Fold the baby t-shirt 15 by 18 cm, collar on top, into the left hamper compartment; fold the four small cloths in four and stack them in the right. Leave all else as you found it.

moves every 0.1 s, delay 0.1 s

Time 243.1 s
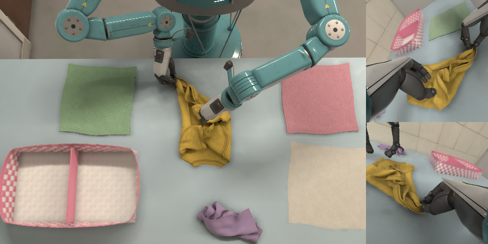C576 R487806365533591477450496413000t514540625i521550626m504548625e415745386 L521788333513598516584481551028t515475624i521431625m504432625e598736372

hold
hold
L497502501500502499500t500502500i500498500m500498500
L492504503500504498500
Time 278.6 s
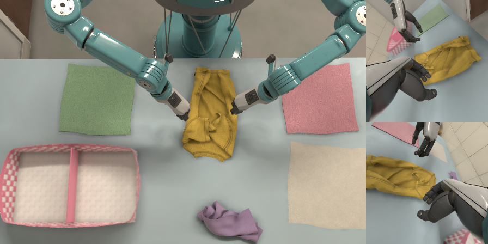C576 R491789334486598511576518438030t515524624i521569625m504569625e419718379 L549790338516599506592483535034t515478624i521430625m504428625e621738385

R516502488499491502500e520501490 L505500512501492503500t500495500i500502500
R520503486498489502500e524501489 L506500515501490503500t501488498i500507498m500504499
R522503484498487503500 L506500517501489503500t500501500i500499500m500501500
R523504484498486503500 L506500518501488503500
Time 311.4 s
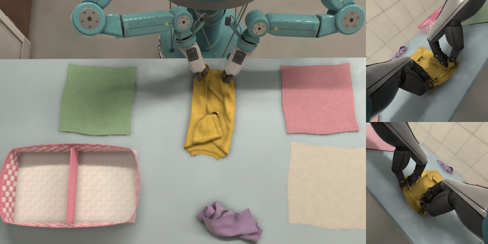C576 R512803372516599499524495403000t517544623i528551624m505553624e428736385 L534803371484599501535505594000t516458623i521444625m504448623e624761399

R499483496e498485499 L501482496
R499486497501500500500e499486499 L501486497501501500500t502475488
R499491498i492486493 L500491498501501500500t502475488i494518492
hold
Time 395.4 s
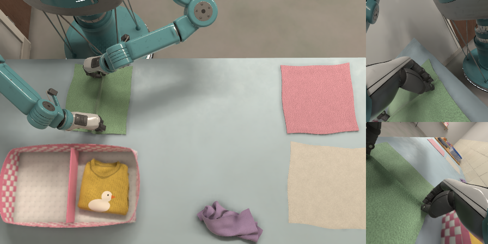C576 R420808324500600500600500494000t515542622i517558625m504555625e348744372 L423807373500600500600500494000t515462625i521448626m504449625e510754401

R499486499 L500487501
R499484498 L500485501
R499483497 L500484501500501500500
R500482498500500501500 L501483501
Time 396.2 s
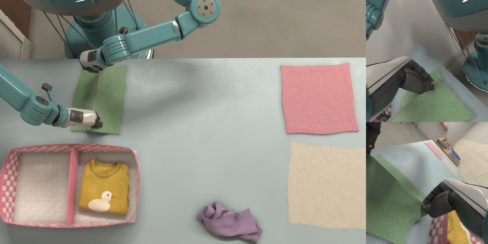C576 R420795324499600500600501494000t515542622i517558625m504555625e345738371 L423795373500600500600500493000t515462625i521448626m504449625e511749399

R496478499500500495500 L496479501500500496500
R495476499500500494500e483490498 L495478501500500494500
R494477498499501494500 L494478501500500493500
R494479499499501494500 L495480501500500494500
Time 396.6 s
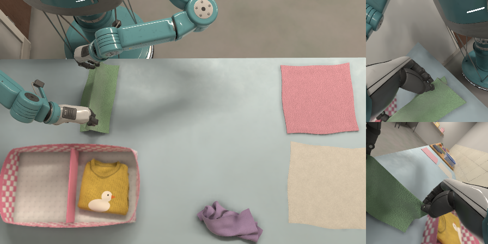C576 R418784324507600500600493494000t515542622i517558625m504555625e337734369 L422784373509600499599491493000t515462625i521448626m504449625e508744393

R496484499500500494500 L496485501500500495500
R497489498500500496500 L497490501500500496500
R498495498 L498495501
hold
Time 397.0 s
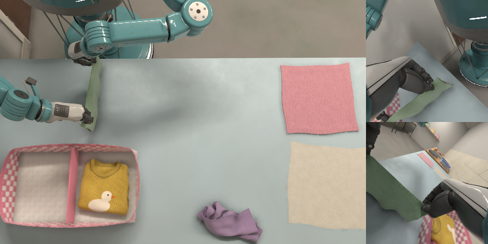C576 R417780324513599500599487494000t515542622i517558625m504555625e334733370 L421780373514599499599486493000t515462625i521448626m504449625e505741390

hold
hold
hold
hold
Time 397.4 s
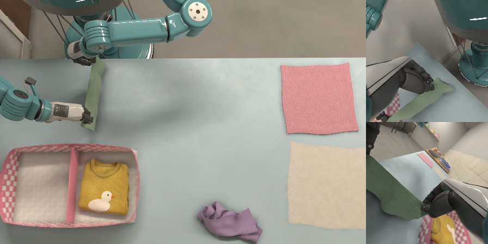C576 R417780324513599500599487494000t515542622i517558625m504555625e334733370 L420780373514599499599486493000t515462625i521448626m504449625e504741389

hold
hold
hold
hold
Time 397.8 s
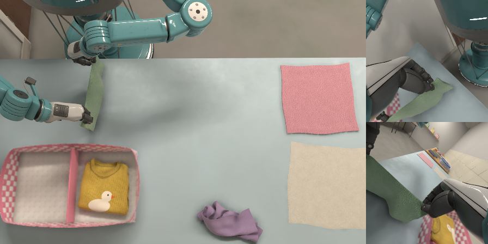C576 R417780324513599500599487494000t515542622i517558625m504555625e334733370 L420780373514599499599486493000t515462625i521448626m504449625e504741389

hold
hold
hold
hold
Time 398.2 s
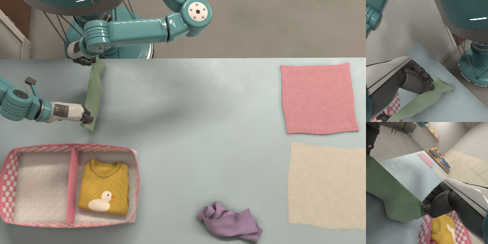C576 R417780324513599500599487494000t515542622i517558625m504555625e334733370 L420780373514599499599486493000t515462625i521448626m504449625e504741389

hold
hold
hold
hold
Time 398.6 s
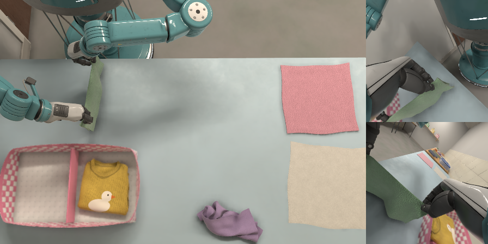C576 R417780324513599500599487494000t515542622i517558625m504555625e334733370 L420780373514599499599486493000t515462625i521448626m504449625e504741389

hold
hold
hold
hold
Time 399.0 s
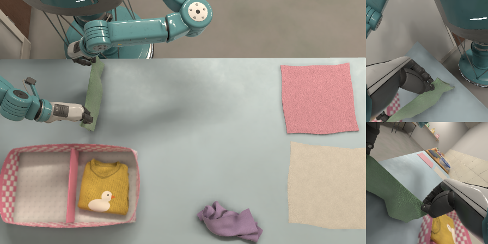C576 R417780324513599500599487494000t515542622i517558625m504555625e334733370 L420780373514599499599486493000t515462625i521448626m504449625e504741389

hold
hold
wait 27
R497500499499500498500 L497501501500500499500
R494501499499500495500 L494502501500500497500
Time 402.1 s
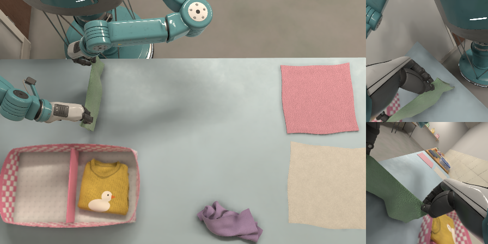C576 R417780324513599500599487494000t515542622i517558625m504555625e334733370 L420780373514599499599486493000t515462625i521448626m504449625e504741389

R489502499499500493500 L490503501500500494500
R485504500499501491500m500490495 L486504501500500491500
R482505500499501489500 L482505501500500490500
R480506500499500489500 L481506501499500489500
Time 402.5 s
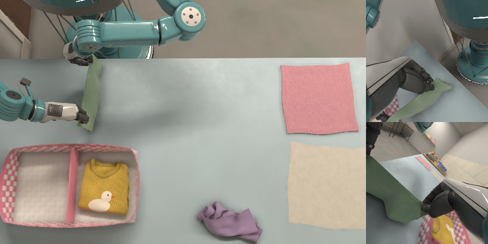C576 R413781325524597498597476494000t514542622i516559625m504555625e324740372 L416781373524597499597476493000t515463625i521448626m504449625e495740382

R481506500499500489500 L481506501499500490500
R482507500499500490500 L482507501499500491500e470494485
R483508500499501492500m502491496 L483508501500499493500
R483509500499501493500 L484509501500500494500
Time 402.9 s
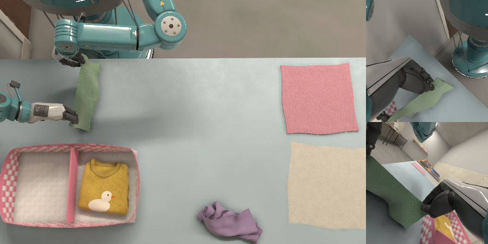C576 R406784325538593497592462495000t514542622i516559625m503555625e315748376 L409784374537593498593463494000t515463625i521448626m504449625e482739376

R484510500500500494500 L484511502500500494500
R484512500500500495500t504524488 L484513502499500494500
R484513499499500495500m500490495e491511508 L484513501499500495500
R484514500499500495500 L484514501500500496500
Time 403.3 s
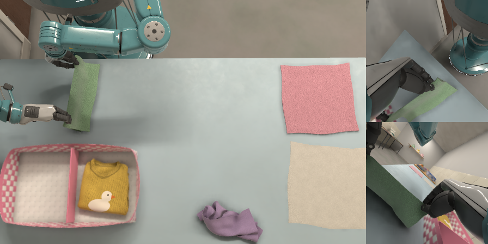C576 R400788325545589497589455494000t515542622i516559625m505555625e312752380 L404787374544590498589456494000t515463625i521448626m504449625e475739374

R484513499500500496500 L484514501500500496500
R484513499500500497500 L484514502500500497500
R484513500500500497500 L483513502499500498500
R484513500 L483514502499500498500
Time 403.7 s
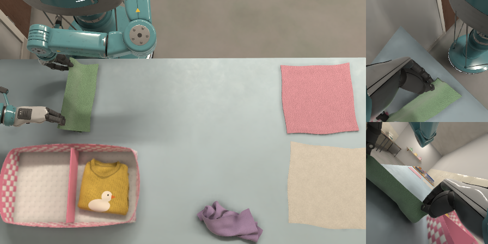C576 R393794326550586497586450495000t515542622i516559625m504555625e308758384 L396794374550587498586450494000t515463625i521448626m504449625e463742373

R482513500500501498500 L482514502
R482514500 L482514502500500499500
R482513500499500499500 L482513502500500499500
R483512500499500499500 L483512502
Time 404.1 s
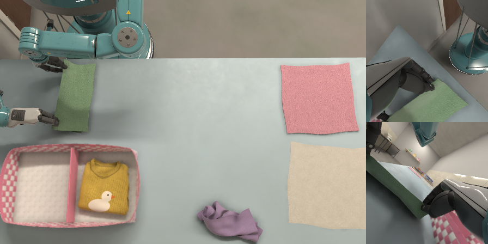C576 R387799326553585497585447494000t515542622i516559625m504555625e306761387 L390799375552585497585448495000t515463625i521448626m504449625e457744373

R484511499 L484512501
R485510499 L485511502
R486508499 L486509502500500499500
R487507500e495499502 L486507501
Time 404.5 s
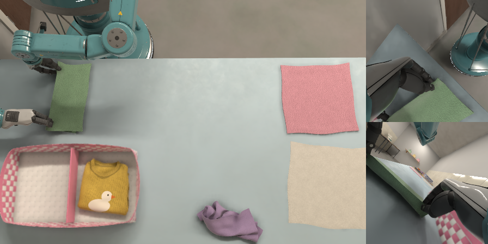C576 R380804326553585496584447495000t515542622i516559625m504555625e305763389 L383803375552585497585448495000t515463625i521448626m504449625e450746374

R487506500 L486507502
R488505499 L488507502
R491505499 L491505501
R494503499 L493503501
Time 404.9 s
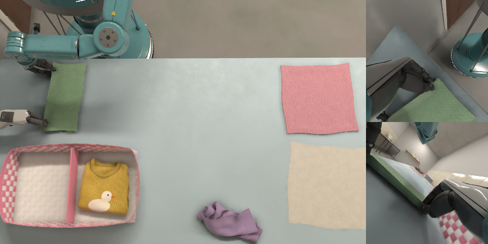C576 R375807327553584496584446495000t515542622i516559625m504555625e303763390 L378806376553585497584447495000t515463625i521448626m504449625e443748376

R496501499
hold
L500501501
hold
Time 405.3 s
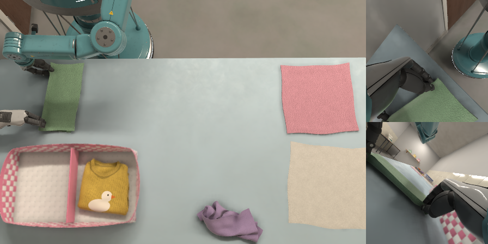C576 R373807327553585496584447495000t515542622i516559625m504555625e303763390 L377807376553585497585447495000t515463625i521448626m504449625e442748376

Rt504523489 Lt504465484i498520490
Rt503513494i504486494m501498497 Lt503477490i499510495m500501498
Rt501492500i504504499m500512500 Lt501502498i500488501m500488500
R500498498t500477502i503517500m500516500 L499500501500501501500t500520499i500480500m500476501
R500498499501500500500t499473502i501519500m500516500 Lt500524500i500475500m501480501
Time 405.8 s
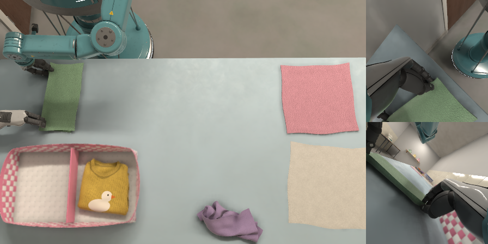C576 R373807327553585496584447495006t516540622i520560624m504561625e303763390 L376807376553585497585447495004t515462624i521443626m504443624e442748376

R500498500t499480502m500513501 L499499500t500520500i500483499m500484500
R499499500i500505500m500507500 Lt500507500i500488500m500490501
R498499500t500491501 L498500500i500490500m500492500
R497498500t500491501 L498498499m500493501
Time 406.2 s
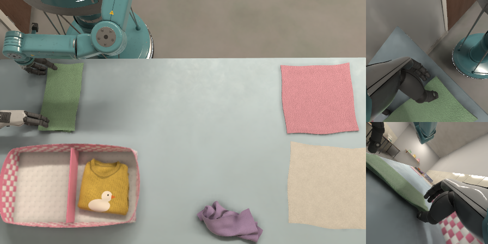C576 R373806327553585497584447494042t515520624i521577625m504577625e303762390 L376806376552585497585448494043t515484624i521426625m504425625e442748376

R497497501 L498497499i500492501m500493501
R497495501t500494500 L498495500
R497492500500501502500 L498492500500499501500
R497489500500502503500t500501500 L498489499500498504500i500501500m500503500
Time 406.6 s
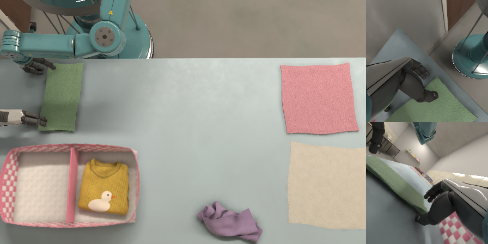C576 R372803327552585496585448494050t515512624i521577625m504577625e300761391 L375804376552585497585448494050t515484625i521418626m504418626e442747375

R498487501501503505500t500504500 L499487498500497507500i500504500m500504500
R498485502501504507500 L500486497500496508500m500504500e516495496
R498485502501505508500t500503500 L501485497500495509500i500503500
R498487501501505508500 L501486498500495509500
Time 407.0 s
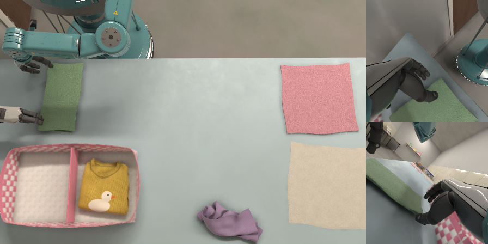C576 R370798327544590495589456488046t515516624i521577625m504577625e295756391 L375798375542591500591458500046t515484625i521422626m504423626e448745374

R498490501501504506500 L501490498500496508500
R499493501500503504500 L501493498500498505500
R499496501 L500497499500499502500
hold
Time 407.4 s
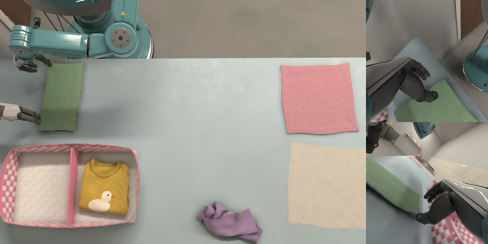C576 R370794327537593493591462484046t515516624i521577625m504577625e292752391 L374795375534594501594466503046t515484625i521423626m504423626e452745374

R500500500 L500500500
hold
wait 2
R500500501501501500500 L501500499500498501500
R500500502501502501500e496494500 L503500499500497502500
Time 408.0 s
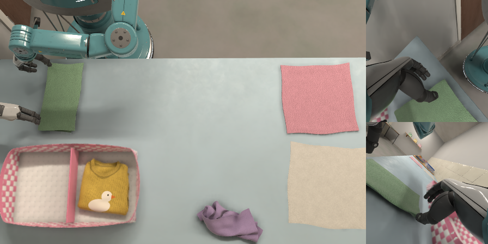C576 R370794328537593493591462483046t515516624i521577625m504577625e292752391 L375795375534594501594466504046t515484625i521423626m504423626e453746374

R500499503501504502500 L506499498501494502500
R500499504502507502500 L508499497501491503500
R501499507503509502500 L510499495500489504500
R501498508503510502500 L512499494500487504500
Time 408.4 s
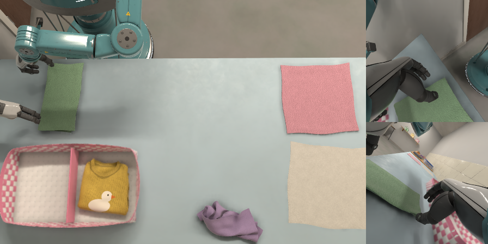C576 R370794330534594493590466474046t515516624i521577625m504577625e288749393 L378794373529596506594471515046t515484625i521423626m504423626e458747374

R501498509503511503500 L514498493501485505500
R501498509504512503500 L515498493501484506500
R501499510504513503500 L516499492501483506500
R500499511505514503500 L516499492501483505500
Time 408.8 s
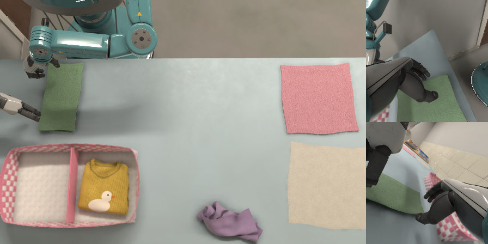C576 R370794333528596492585471456046t515516624i521577625m504577625e284744395 L383794370519597513590478537046t515484625i521423626m504423626e468750376

R500498511505514503500 L515499492500483505500
R501498511505514502500 L514499492500483506500
R502499510504514502500 L513499492500484506500
R501500510504513502500 L513500492501485505500
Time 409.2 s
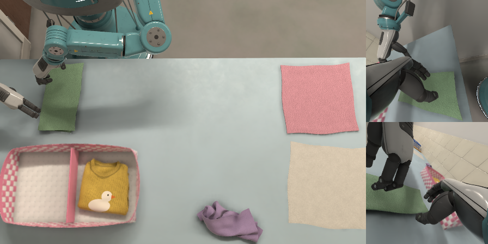C576 R370793338523597493575478438046t515516624i521577625m504577625e282741396 L389793367507598516580485558046t515484625i521423626m504423626e478753379

R501501510504514501500 L511500491500486504500e515502506
R502502511504515500500 L511501490499486504500
R503503512505516501500 L511503489498485505500
R504504513505517501500 L511505488497484505500
